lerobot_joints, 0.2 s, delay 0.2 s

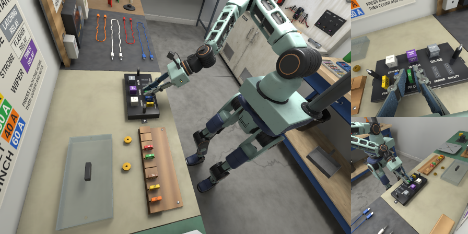R joints 90 72 66 134 -153 42 -90, 520 -210 934, 74 -12 -66, -16 -99 0, 22. Torso joints 417. Base. Camera 722 289 1445, -40 -50 -77, -90 38 21
{"j1.pos": 90.5, "j2.pos": 71.7, "j3.pos": 66.3, "j4.pos": 134.0, "j5.pos": -152.8, "j6.pos": 41.7, "j7.pos": -89.8, "grip.pos": 16, "t1.pos": 416.7, "forward.pos": 0.0, "left.pos": 0.0, "turn_left.pos": 0.0}

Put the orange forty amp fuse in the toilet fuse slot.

{"j1.pos": 90.6, "j2.pos": 68.1, "j3.pos": 67.8, "j4.pos": 134.8, "j5.pos": -148.7, "j6.pos": 40.7, "j7.pos": -89.5, "grip.pos": 16, "t1.pos": 416.8, "forward.pos": -0.1, "left.pos": 0.1, "turn_left.pos": 0.0}
